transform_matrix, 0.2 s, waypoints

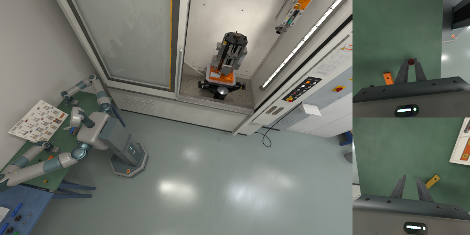R 581 -316 77, 0 0 -100, 100 0 0, 39. L 467 224 39, 1 0 -100, -100 1 -1, 20. Base. Camera -731 395 1460, 5 -52 -85, -98 -18 5
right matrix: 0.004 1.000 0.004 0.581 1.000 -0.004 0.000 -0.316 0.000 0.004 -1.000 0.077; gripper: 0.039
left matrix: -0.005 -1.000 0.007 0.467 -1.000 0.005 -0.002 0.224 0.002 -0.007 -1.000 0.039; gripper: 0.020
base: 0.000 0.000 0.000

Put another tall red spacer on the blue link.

right matrix: 0.004 1.000 0.004 0.581 1.000 -0.004 0.000 -0.317 0.000 0.004 -1.000 0.077
left matrix: -0.006 -1.000 0.004 0.488 -1.000 0.006 0.000 0.169 0.000 -0.004 -1.000 0.074; gripper: 0.010
